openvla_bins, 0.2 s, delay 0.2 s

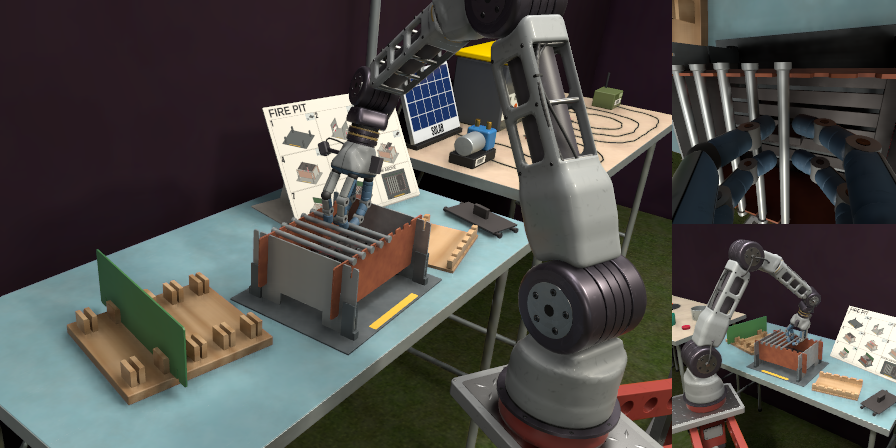R 10 -8 1304, -25 96 14, 52 1 85, 14, tips 18 -15 147, 18 15 147, -18 15 148, -18 -15 147. Base. Camera 681, 6 -90 -42

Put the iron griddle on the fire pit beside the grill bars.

130 119 126 128 128 128 30 128 128 128 128 128 128 128 128 128 128 128 128 128 128 128
